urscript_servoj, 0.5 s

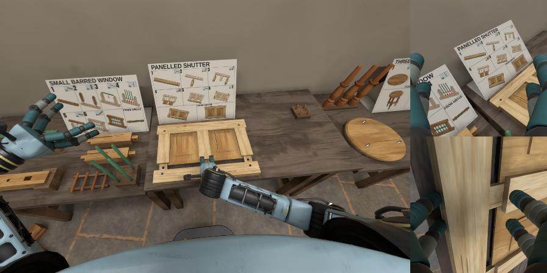R joints 11 23 -63 113 -10 -83 66, 379 -41 43, 53 0 -84, 84 1 53, 70, tips 19 -46 130, 19 40 131, -19 41 131, -19 -46 130. L joints -11 12 43 129 -87 74 -154, 433 317 362, 80 -60 -7, -60 -76 -25, 112, tips 19 66 131, 19 -66 131, -19 -66 131, -19 66 131. Torso joints 788. Base. Camera 119 -6 677, 56 -6 -83, -10 -100 0
servoj([0.1869, 0.3954, -1.1062, 1.9652, -0.1679, -1.4490, 1.1484]) # right
rq_move(95) # right
set_thumb([0.019, -0.046, 0.130]) # right
set_index([0.019, 0.040, 0.131]) # right
set_middle([-0.019, 0.041, 0.131]) # right
set_ring([-0.019, -0.046, 0.130]) # right
servoj([-0.1956, 0.2175, 0.7584, 2.2506, -1.5202, 1.2886, -2.6880]) # left
rq_move(0) # left
set_thumb([0.019, 0.066, 0.131]) # left
set_index([0.019, -0.066, 0.131]) # left
set_middle([-0.019, -0.066, 0.131]) # left
set_ring([-0.019, 0.066, 0.131]) # left
set_torso([0.788])
set_base([0.000, 0.000, 0.0000])

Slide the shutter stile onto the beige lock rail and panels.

servoj([0.2000, 0.3903, -1.0977, 1.9424, -0.1654, -1.4291, 1.1451]) # right
rq_move(148) # right
set_thumb([0.019, -0.036, 0.131]) # right
set_index([0.019, 0.030, 0.131]) # right
set_middle([-0.019, 0.030, 0.131]) # right
set_ring([-0.019, -0.032, 0.131]) # right
servoj([-0.1915, 0.2204, 0.7531, 2.2451, -1.5241, 1.2867, -2.6874]) # left
set_base([0.000, 0.000, 0.0001])
